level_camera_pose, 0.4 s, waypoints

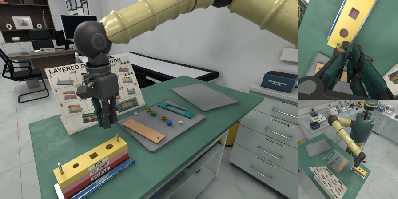R -134 266 401, 1 100 1, -82 0 57, 8. Camera 431, -1 44 90, 100 2 0
R466566350501600501418500557008

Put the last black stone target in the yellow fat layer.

R450568328500600501429500571000
